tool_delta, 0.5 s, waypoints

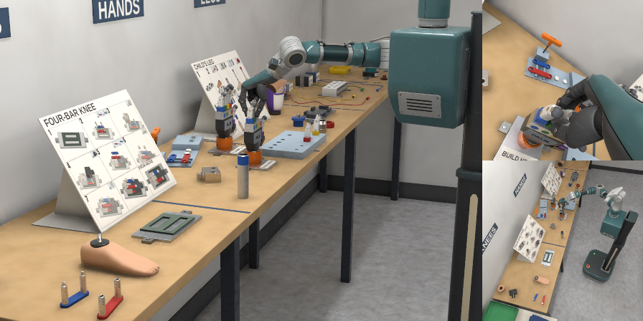R 32 459 2236, -8 100 2, -91 -8 40, 13, tips 15 32 124, 24 59 126, 6 60 125, -10 43 57, -22 42 52. Base. Camera 1408, 0 26 96, 100 0 0

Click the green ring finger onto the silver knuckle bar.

R500499489500500500509t500494500i500506500m500506500r500499501l500500501
